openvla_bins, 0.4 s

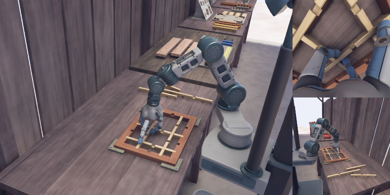R 16 163 1423, -10 84 52, -92 -28 28, 11, tips 0 -16 157, 121 0 139, 0 14 157, -121 0 140. Base. Camera 876, 4 -86 -50

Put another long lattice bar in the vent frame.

129 116 123 128 127 127 48 128 121 129 130 128 127 128 136 128 126 128 126 128 128 128
